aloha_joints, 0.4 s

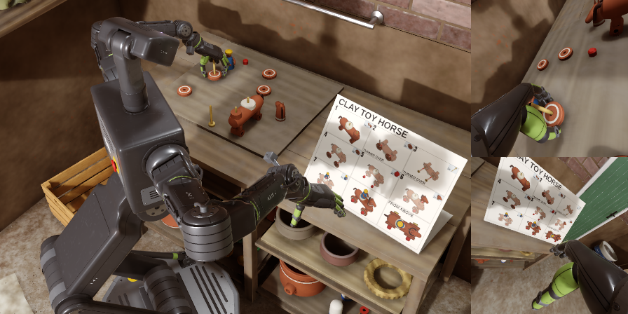R joints 19 118 -24 138 76 -42 53, 353 -347 197, 0 0 -100, 100 0 0, 96, tips 15 -12 123, 21 106 124, 4 106 125, -13 107 122, -28 104 102. L joints 9 84 -24 82 106 -41 -32, 439 540 38, 0 -1 -100, -97 26 0, 50, tips 15 -16 124, 24 -80 125, 6 -80 125, -10 -43 56, -22 -42 50. Torso joints 352. Base. Camera -204 -1163 1359, 28 66 -70, 91 -41 -3
[0.164, 1.469, -0.427, 1.429, 1.853, -0.715, -0.560, 0.52, 0.015, -0.016, 0.124, 0.024, -0.080, 0.125, 0.006, -0.080, 0.125, -0.010, -0.043, 0.056, -0.022, -0.042, 0.050, 0.338, 2.056, -0.416, 2.408, 1.329, -0.732, 0.918, 1.00, 0.015, -0.012, 0.123, 0.021, 0.106, 0.124, 0.004, 0.106, 0.125, -0.013, 0.107, 0.122, -0.028, 0.104, 0.102, 0.352, 0.000, 0.000, 0.000]

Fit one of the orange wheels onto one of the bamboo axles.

[0.167, 1.466, -0.427, 1.427, 1.850, -0.719, -0.559, 0.62, 0.015, -0.010, 0.124, 0.024, -0.085, 0.125, 0.006, -0.086, 0.125, -0.010, -0.042, 0.057, -0.022, -0.042, 0.050, 0.338, 2.056, -0.416, 2.408, 1.329, -0.732, 0.918, 1.00, 0.015, -0.012, 0.123, 0.021, 0.106, 0.124, 0.004, 0.106, 0.125, -0.013, 0.107, 0.122, -0.028, 0.104, 0.102, 0.352, 0.000, 0.000, 0.000]
